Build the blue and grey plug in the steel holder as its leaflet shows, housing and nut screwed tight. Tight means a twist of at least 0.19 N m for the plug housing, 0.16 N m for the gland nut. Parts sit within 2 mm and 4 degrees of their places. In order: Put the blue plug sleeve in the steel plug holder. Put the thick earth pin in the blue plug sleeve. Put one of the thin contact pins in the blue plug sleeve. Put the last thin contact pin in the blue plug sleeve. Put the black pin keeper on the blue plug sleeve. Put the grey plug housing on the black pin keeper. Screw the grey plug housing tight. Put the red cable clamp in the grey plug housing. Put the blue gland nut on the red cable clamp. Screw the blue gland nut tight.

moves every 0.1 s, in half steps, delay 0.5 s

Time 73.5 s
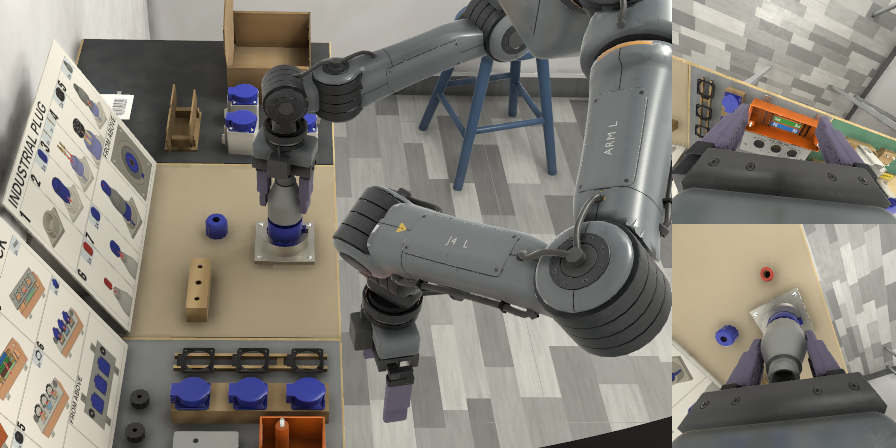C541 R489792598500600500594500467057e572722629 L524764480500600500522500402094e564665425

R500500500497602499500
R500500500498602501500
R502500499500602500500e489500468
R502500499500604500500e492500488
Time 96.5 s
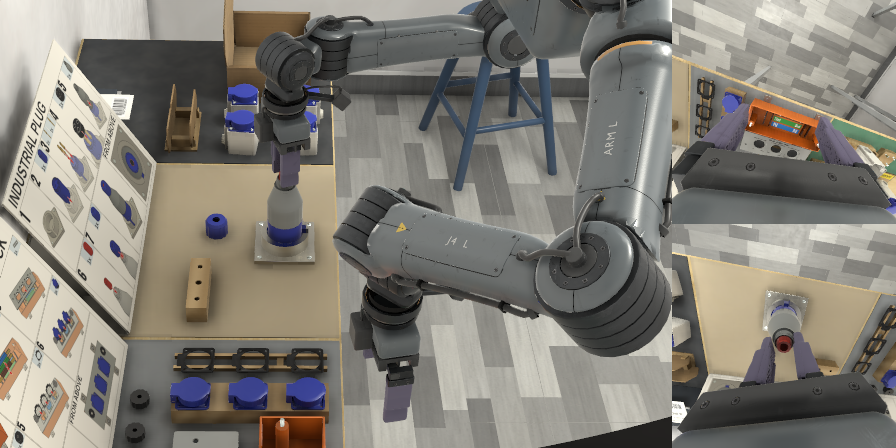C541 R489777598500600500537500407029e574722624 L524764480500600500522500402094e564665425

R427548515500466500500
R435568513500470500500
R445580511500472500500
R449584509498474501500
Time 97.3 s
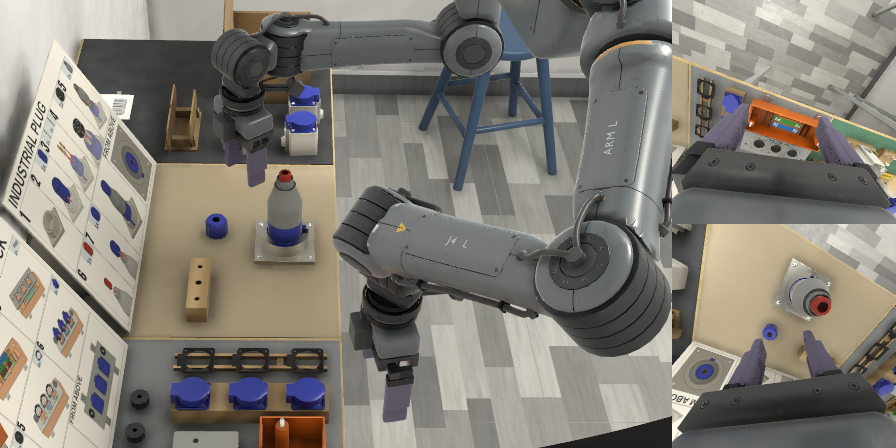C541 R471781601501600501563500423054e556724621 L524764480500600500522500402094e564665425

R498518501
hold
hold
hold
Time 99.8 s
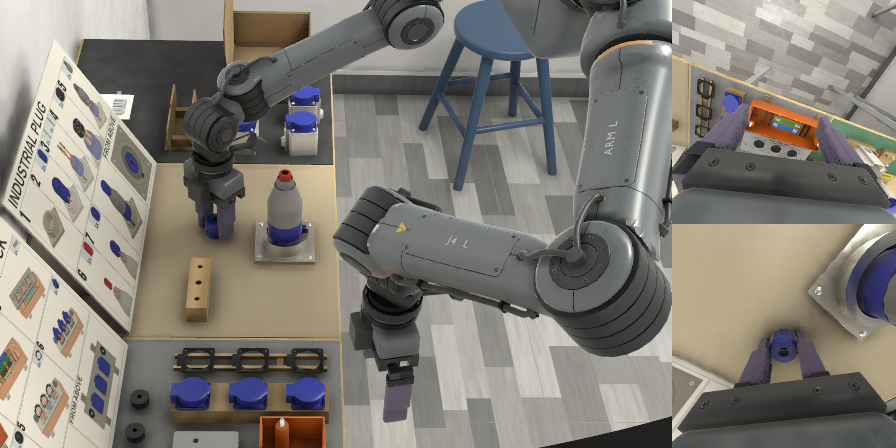C541 R459812604500600500578500437037e535720633 L524764480500600500522500402094e564665425

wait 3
Re507504492
Re517506481
R501500497e524508471
Re522506467
Re518504469
Re516502468
Re513502467
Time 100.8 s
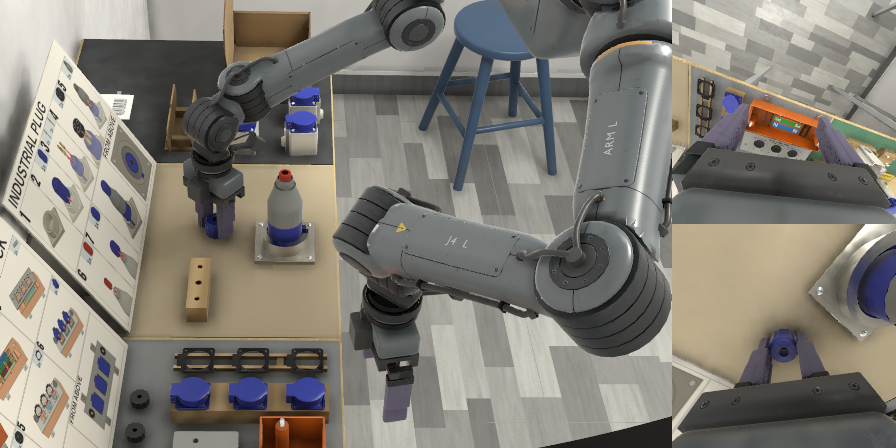C541 R459812604500600500578500437036e536721632 L524764480500600500522500402094e564665425

R500500500e509500467
R500496500e507500472
R502482499500496500500e512502488
R506466499500488500500e520504506
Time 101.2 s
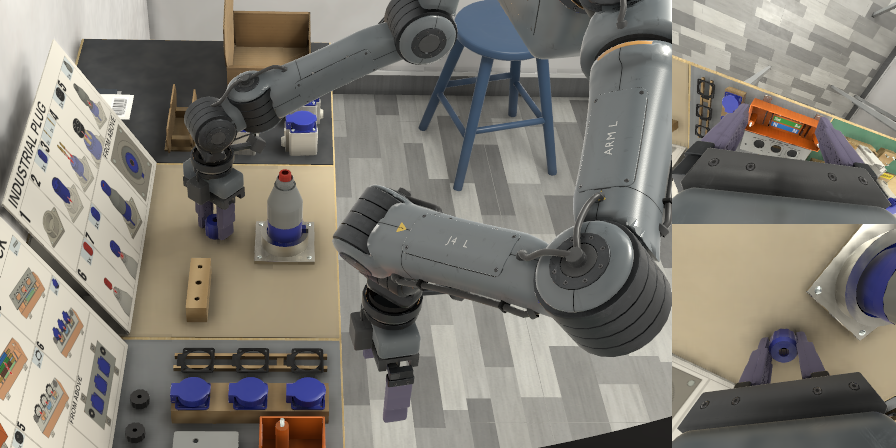C541 R459812604500600499578500437036e540722625 L524764480500600500522500402094e564665425

R519446498500468500500e536506520
R531430494500450500500e546506527
R536422492500442500500e548504526
R537420493500440500500e545502520
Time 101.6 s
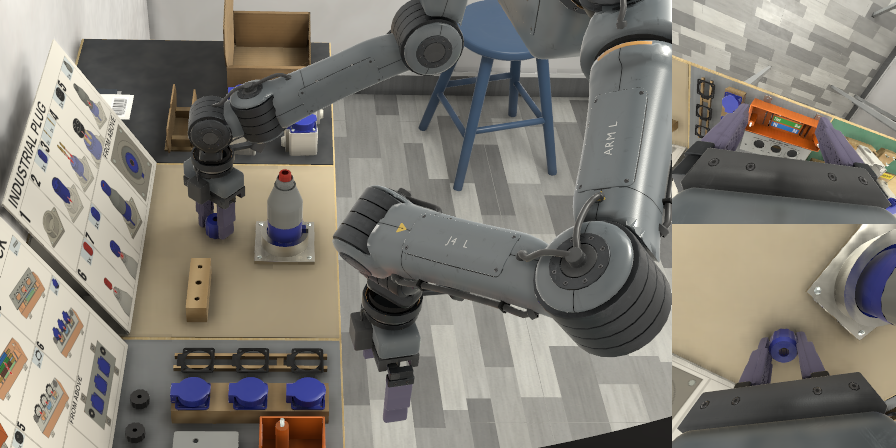C541 R460811604500600499578500437036e542722618 L524764480500600500522500402094e564665425

R537420493502438499500e541500511
R538420491502436499500e538500500
R537422489499436498500e535500490
R537430493499438498500e534498484
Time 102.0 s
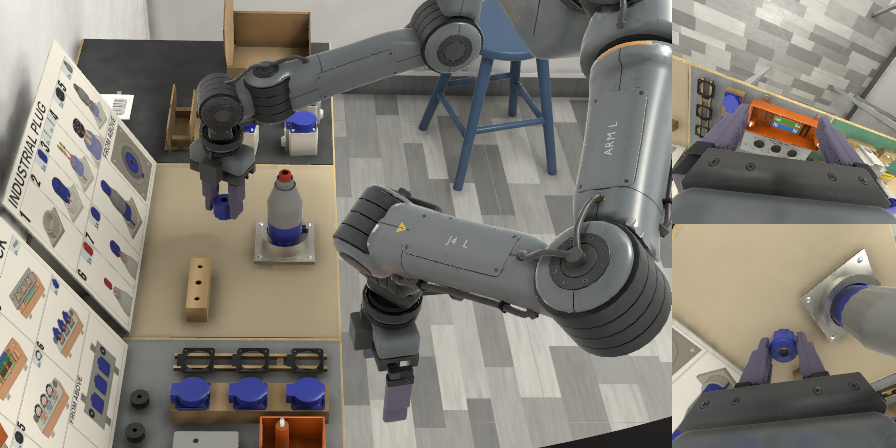C541 R464798603500600499592500461036e550723621 L525764480500600500522500402094e564665425

R537452493500438500500e532496484 L500500500
R538476491502438499500
R538492491502438499500
R536498492500438500500
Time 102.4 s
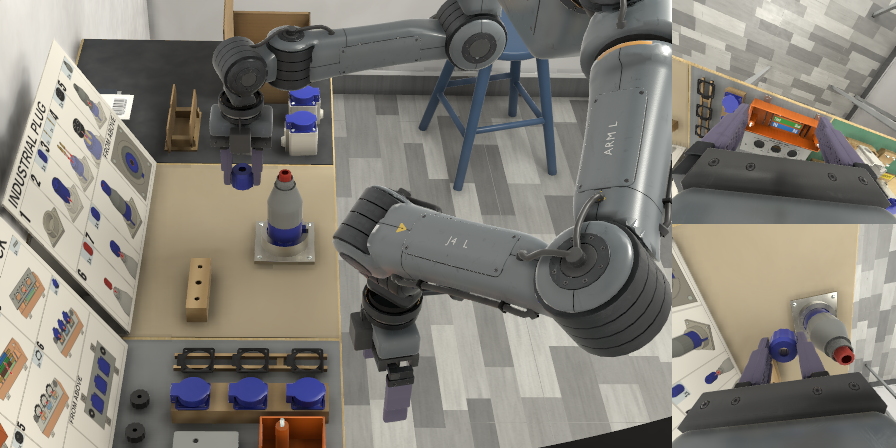C541 R472780601499600500600501508036e559724624 L525764480500600500522500402094e564665425

R534502493499442498500
R531506494500450500500
R521514497500466500500
R511518499500482500500
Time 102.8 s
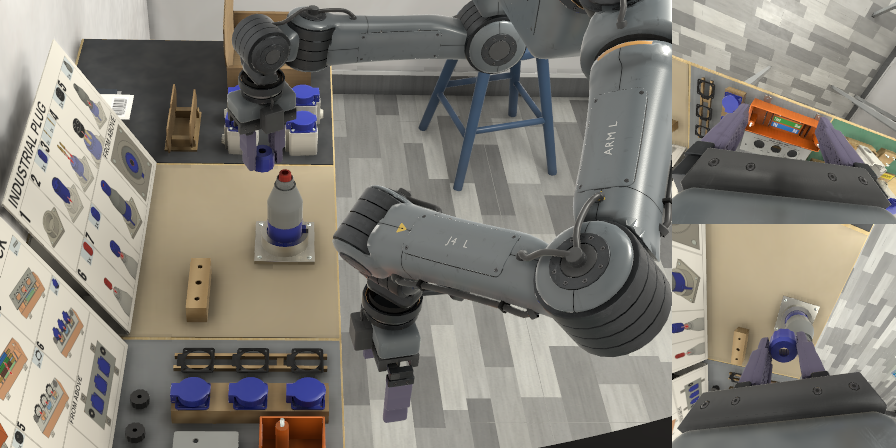C541 R481771599500600500585500553036e567723622 L525764480500600500522500402094e564665425

hold
hold
R500500500
hold
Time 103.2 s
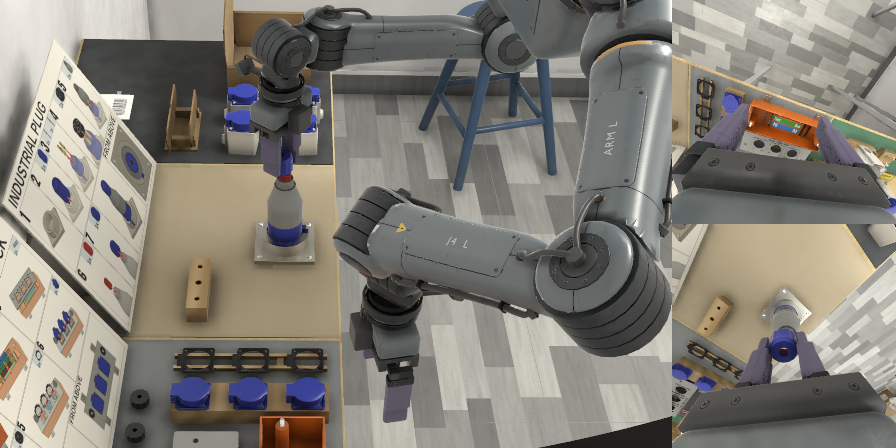C541 R488772598500600500557500582036e573722621 L525764480500600500522500402094e564665425

hold
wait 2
R501504497
R501510497499500498500
R502514499
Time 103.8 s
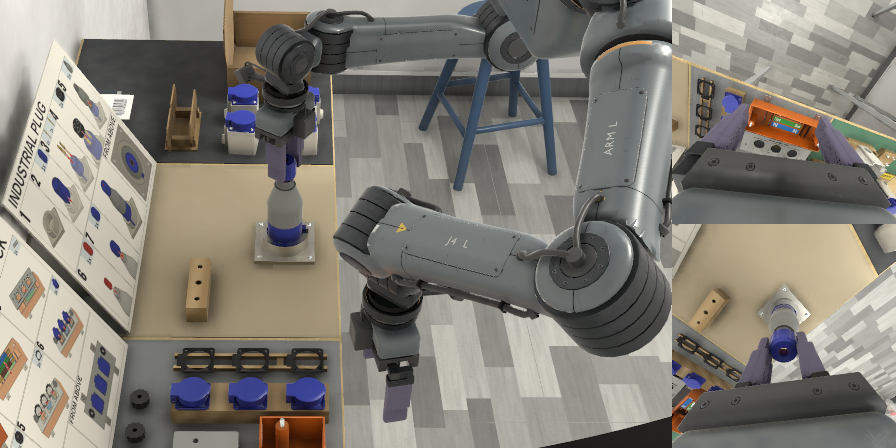C541 R489774598500600500553500585036e574722622 L525764480500600500522500402094e564665425

R500518500
R500514500
R499508498
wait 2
R500504500498524501500
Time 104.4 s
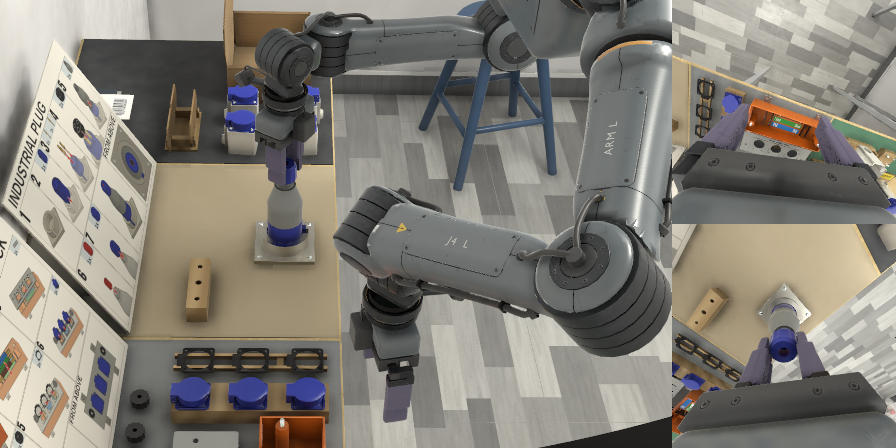C541 R489776597501600500553500585036e574722622 L524764480500600500522500402094e564665425

R500504500498552501500
R502504499500576500500
R500504500500594500500
R500504500500602500500
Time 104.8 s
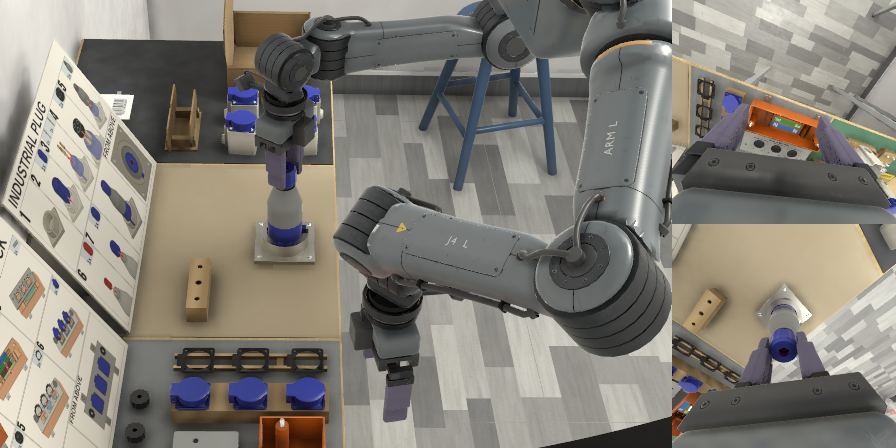C541 R489778598501600500553500585036e573722623 L524764480500600500522500402094e564665425

R500504500500600500500
R500504500500576500500
R500504500500550500500
R500504500500538500500
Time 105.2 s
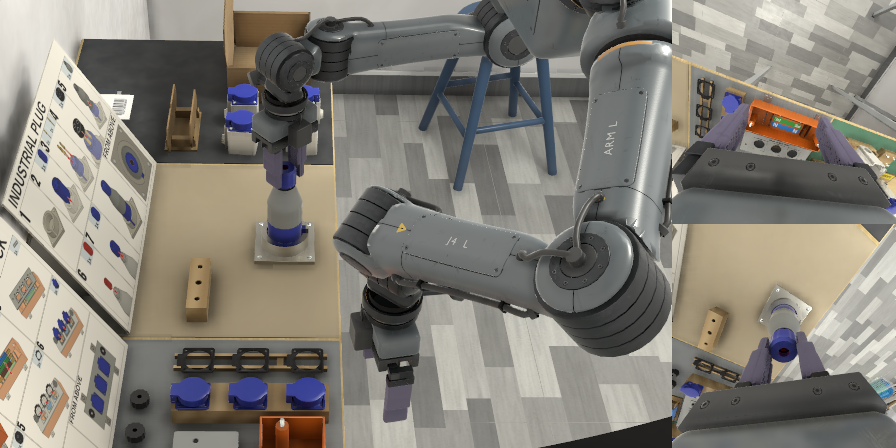C541 R489778598500600500578500562036e574722625 L525764480500600500522500402094e564665425

R500504500500536500500
R500504500500536500500
R500504500500540500500
R500502500500564500500
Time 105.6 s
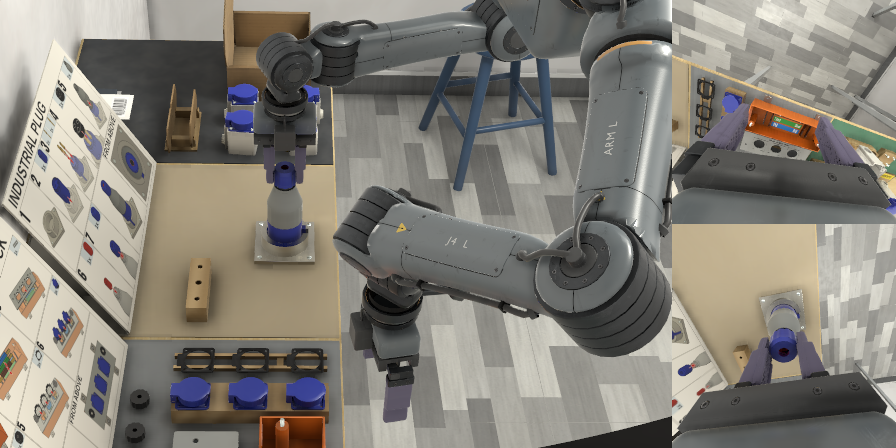C541 R489778597500600500600500498036e574722629 L524764480500600500522500402094e564665425

R500502500500590500500
R500502500500602500500
R500502500500604500500
R500502500500606500500
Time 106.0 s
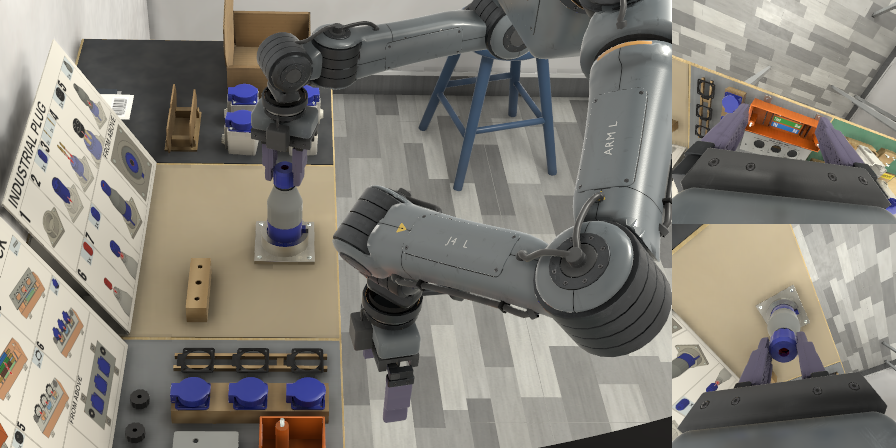C541 R489778597500600500597500474036e573722630 L524764480500600500522500402094e564665425

R502502499499606498500
R502502499499604498500
R502502499500602500500
R502502499500602500500
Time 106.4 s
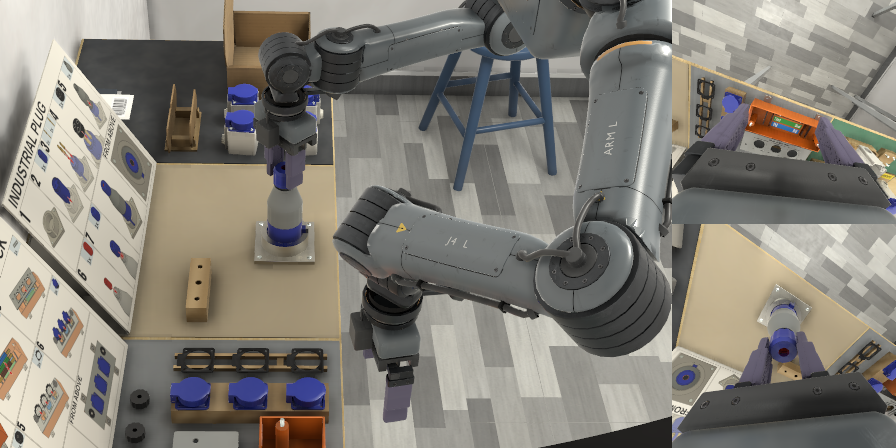C541 R489778598500600500562500421036e572722633 L524764480500600500522500402094e564665425

R502502499499604498500
R500502500499604498500e469502508
R502502499500602500500
R501502497500602500500
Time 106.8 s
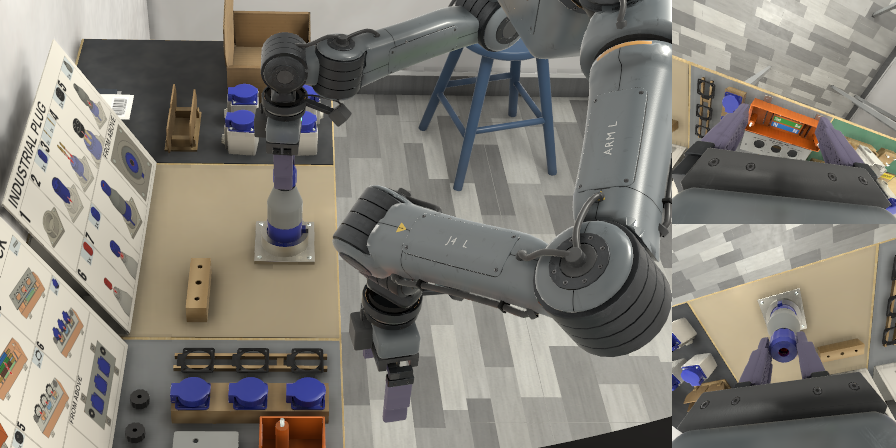C541 R489778598500600500486500401036e568722636 L524764480500600500522500402094e564665425

R499502498499602498500
R499502498500604500500e481500502
R499502498500604500500e497500499
R500502500498602501500e506500495
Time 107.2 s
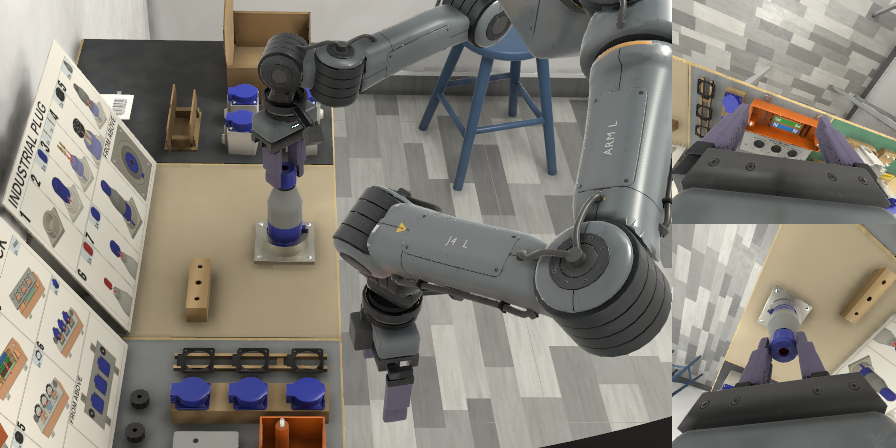C541 R489778598500600500420500441036e563722639 L525764480500600500522500402094e564665425

R500502500498602501500e506500495
R499500498500602500500e503500496
R499500498500600500500e503500496
R499500498500584500500e503500496
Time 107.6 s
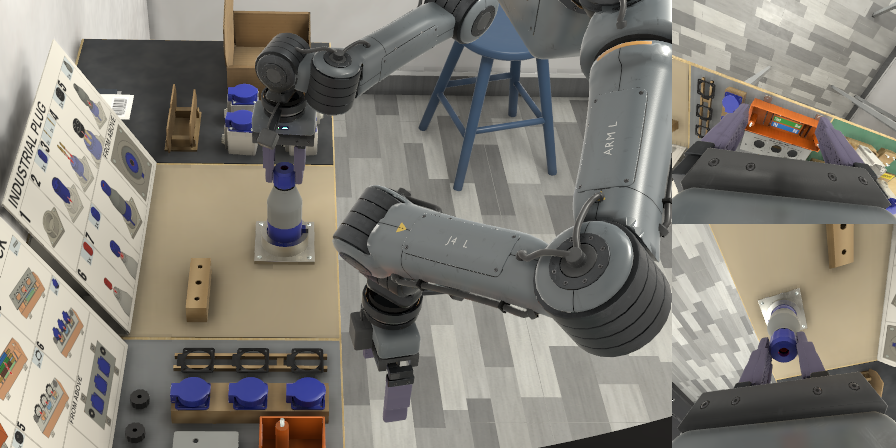C541 R489778598500600500401500515036e557722641 L524764480500600500522500402094e564665425

R499500498500562500500
R499500498500534500500
hold
R500500500
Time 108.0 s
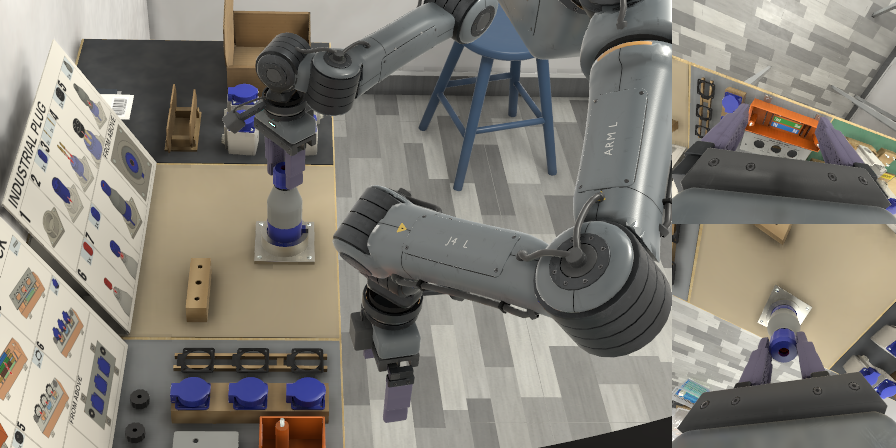C541 R489778598501600500434501575036e557722641 L525764480500600500522500402094e564665425

R500500500498500501500
hold
hold
R499500498500500500512
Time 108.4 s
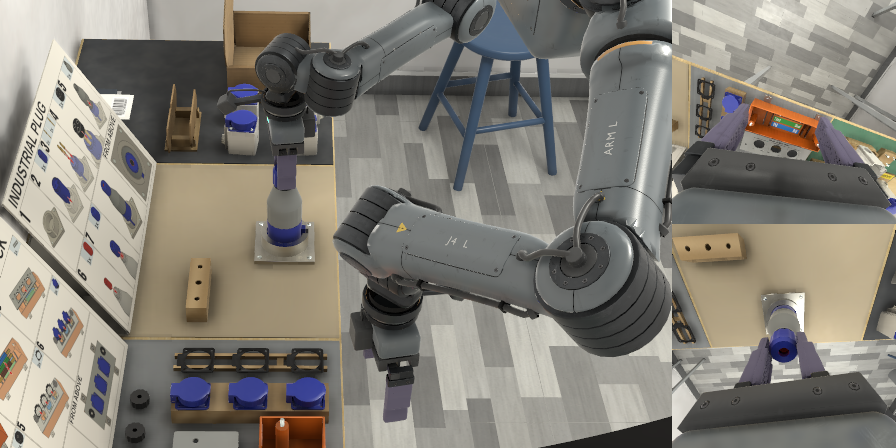C541 R489778598501600500485500599036e556722641 L524764480500600500522500402094e564665425

hold
hold
hold
R500500500500496500500
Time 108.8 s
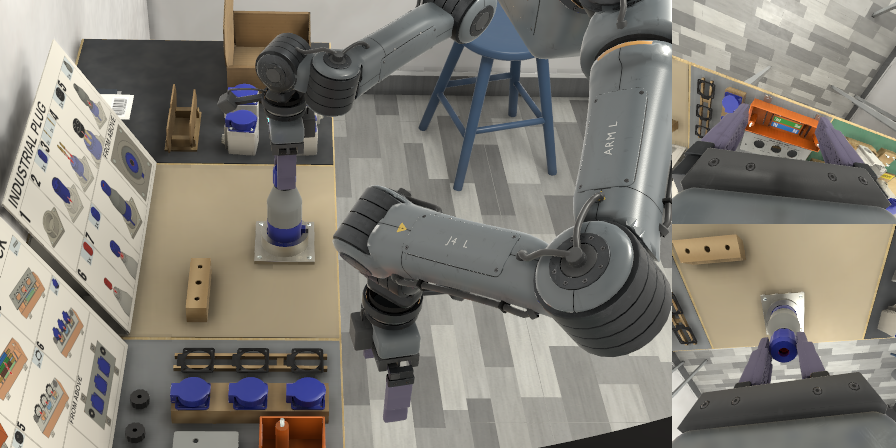C541 R489778598500600500486500599036e556722641 L525764480500600500522500402094e564665425

R500500500500476500500
R500500500500452500500
R500500500500426500500
R500500500498406501500
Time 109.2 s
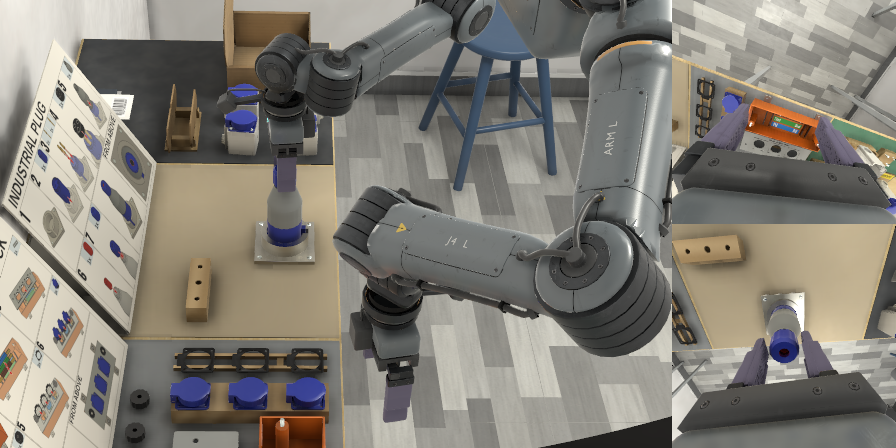C541 R489778598500600500486500599048e556722641 L524764480500600500522500402094e564665425

R500500500498398501500
R503500501500398500500
R500500500500398500500
R500500500498398501500
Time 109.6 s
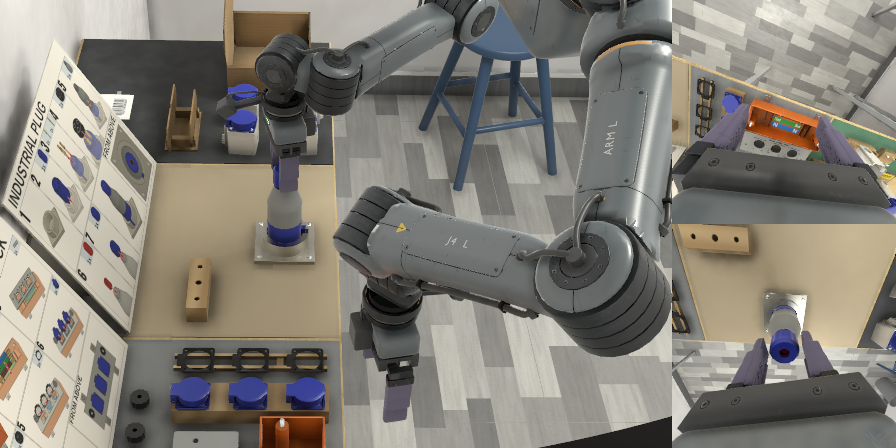C541 R489778598501600500468500595048e557722640 L524764480500600500522500402094e564665425

R500500500498398501500
R500500500500396500500
R500500500501396502500
R500500500500398500500
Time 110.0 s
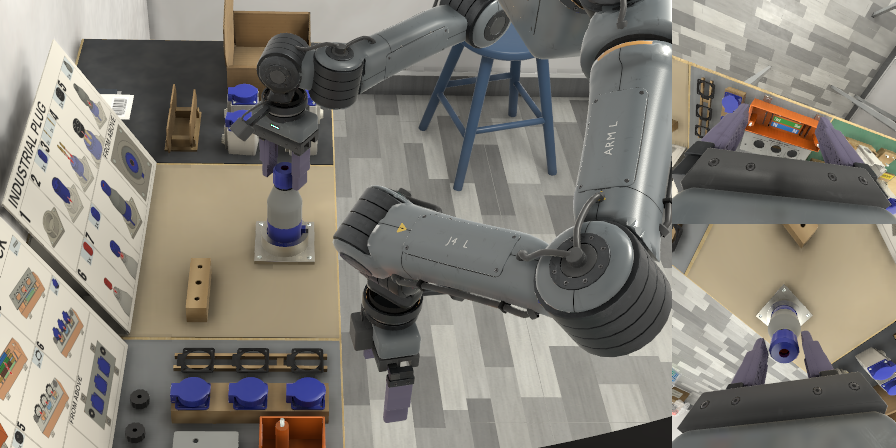C541 R489778598501600500412501547048e563722638 L525764480500600500522500402094e564665425

R500500500500398500500
R500500500498398501500
R500500500500398500500
R500500500500398500500
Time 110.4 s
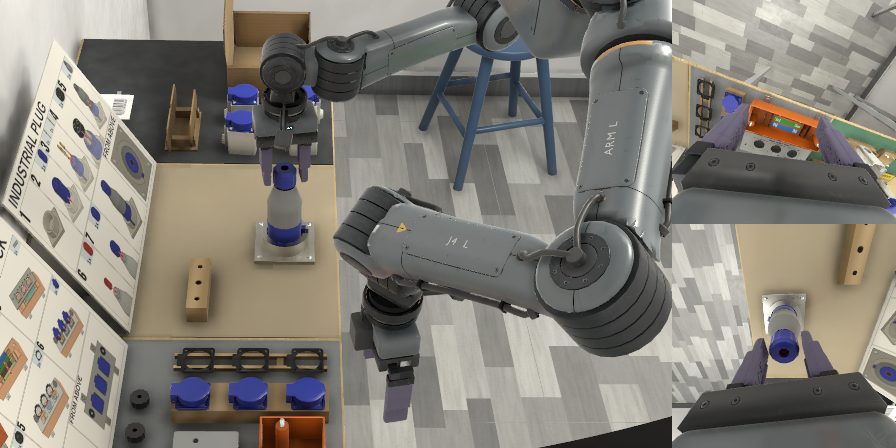C541 R489778598501600500405500470048e568722636 L525764480500600500522500402094e564665425

R498500501500398500500
R500500500500398500500
R500500500500398500500
R500500500500398500500
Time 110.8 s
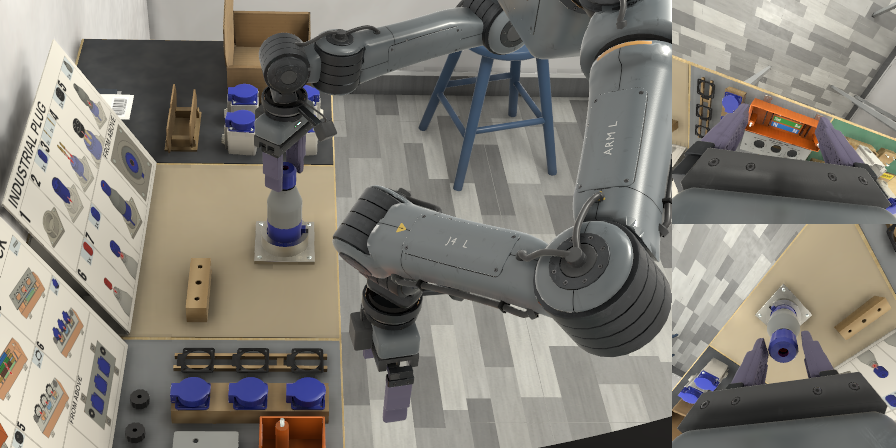C541 R489778598500600500454500411048e572722633 L524764480500600500522500402094e564665425

R500500500500398500500
R500500500500398500500
R500500500500398500500
R500500500500398500500
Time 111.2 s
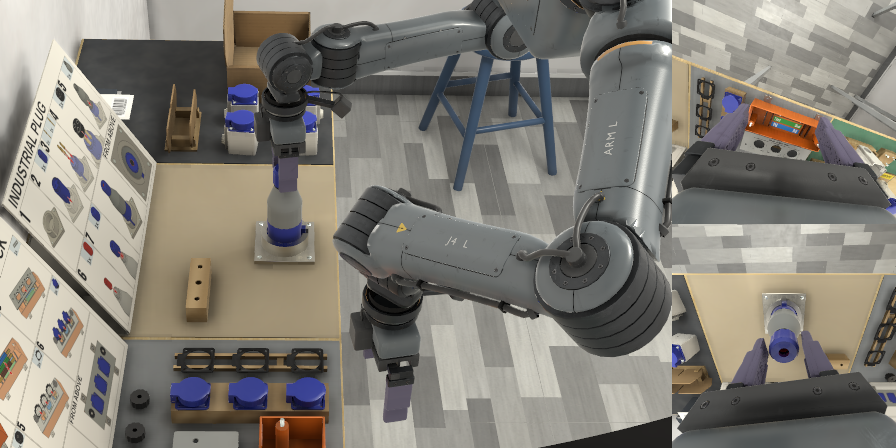C541 R489778598500600500531500405048e573722629 L525764480500600500522500402094e564665425

R499500498500398500500
R500500500500398500500
R500500500500398500500
R500500500500398500500
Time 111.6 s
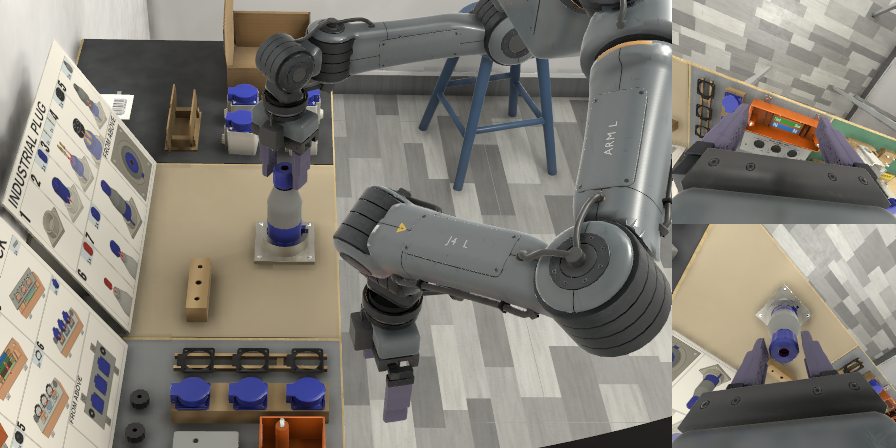C541 R489778598500600500589500455048e574722625 L525764480500600500522500402094e564665425

R500500500500396500500
R500500500500396500500
R500500500500398500500
R500500500500398500500e490500480
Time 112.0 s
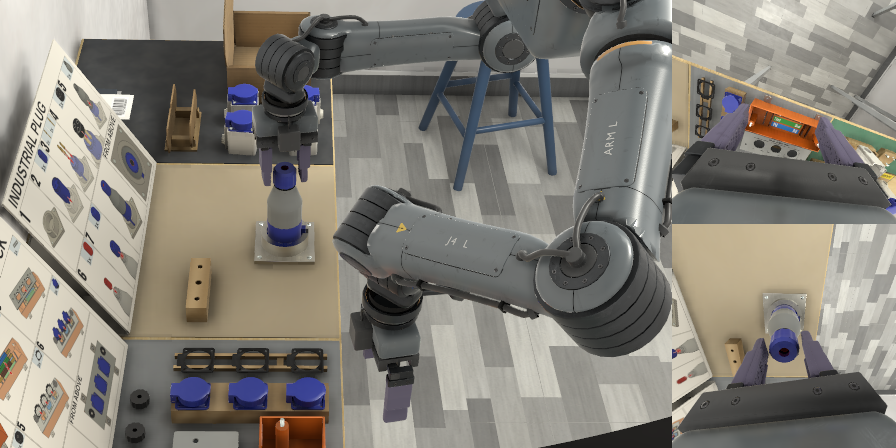C541 R489778598500600500595500531048e572722621 L524764480500600500522500402094e564665425

R500500500500398500500e496500491
R500500500500402500500e498500496
R500500500500418500500e499500498
R500500500500438500500e500500500
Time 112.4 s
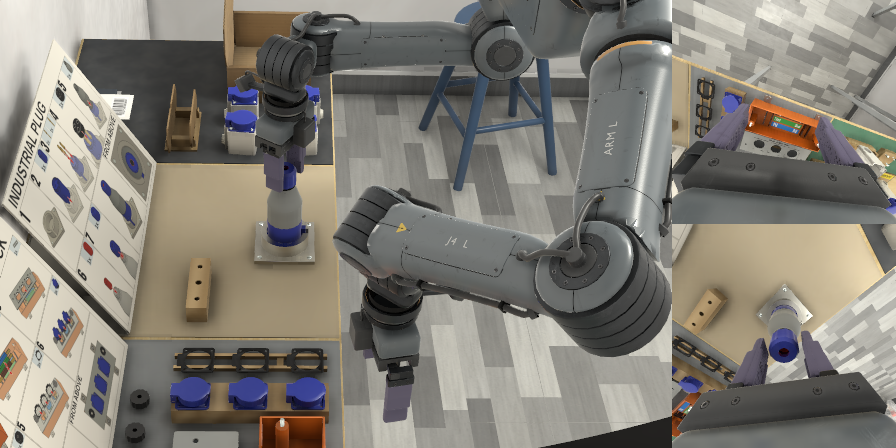C541 R489778598500600500544500590048e570722615 L525764480500600500522500402094e564665425

R500500500500466500500
hold
hold
R500500500500500500460
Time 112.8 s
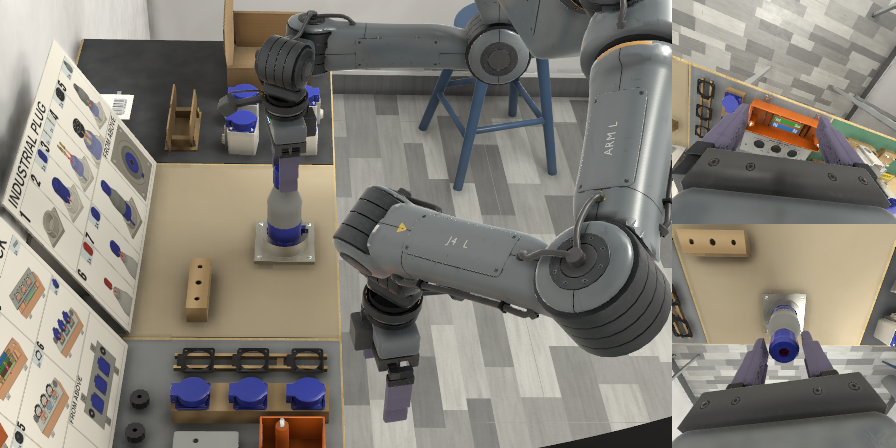C541 R489778598500600500469500595048e568722612 L525764480500600500522500402094e564665425

R500500500500500500460
R500500500500500500460
R500500500500500500460
R500500500500500500490
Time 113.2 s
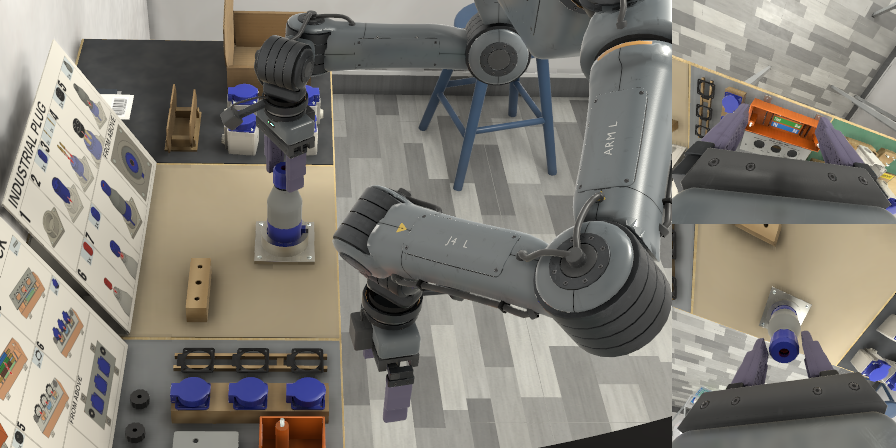C541 R489778598500600500443500582048e568722612 L524764480500600500522500402094e564665425

R500500500500500500490
R500500500500504500490
R500500500500524500500
R500500500500550500500
R500500500500576500500
